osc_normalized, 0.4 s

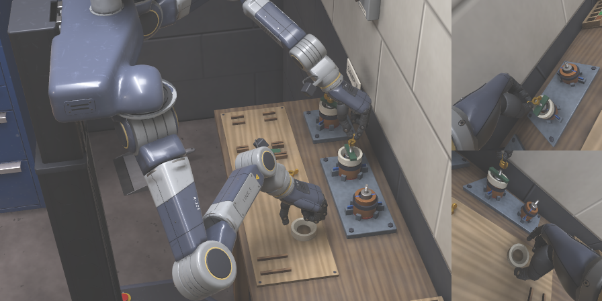R 411 -156 48, 0 5 -100, 100 0 0, 47, tips 16 4 124, 15 90 125, 6 43 74, -10 40 66, -22 39 60. L 576 29 125, 4 -9 -100, -88 47 -8, 0, tips 15 -39 124, 16 -54 125, 7 -44 64, -10 -42 57, -22 -41 52. Base. Camera 112 -1357 1299, 8 76 -64, 99 -14 -5

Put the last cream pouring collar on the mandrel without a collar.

[0.003, 0.003, -0.004, 0.000, 0.000, 0.000, 0.02, 0.000, 0.000, 0.000, 0.000, 0.000, 0.000, 0.000, 0.000, 0.000, 0.000, 0.000, 0.000, 0.000, 0.000, 0.000, 0.000, 0.005, -0.008, 0.000, 0.000, 0.000, 1.00, 0.000, 0.000, 0.000, 0.000, 0.000, 0.000, 0.000, 0.000, 0.000, 0.000, 0.000, 0.000, 0.000, 0.000, 0.000, 0.000, 0.000, 0.000]
